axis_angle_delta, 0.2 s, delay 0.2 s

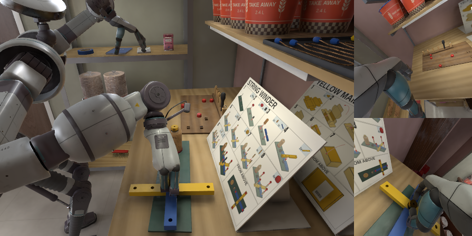R 420 -717 953, 1 -1 -100, -26 -97 0, 14, tips 24 33 133, 27 81 135, 9 55 87. L 508 15 1203, 0 0 -100, -100 0 0, 119, tips 21 14 152, 30 -130 154, 6 -130 154. Camera 270 -1134 1406, 35 81 -47, 91 -41 -2

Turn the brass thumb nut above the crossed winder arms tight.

right position: 0.0 0.0 0.0; rotation: 0.39 0.67 -0.63 0.1; gripper: 0.6; thumb: -1.6 0.5 0.0; index: 1.5 -0.6 0.0; middle: 0.0 0.0 0.0
left position: 0.0 0.0 0.0
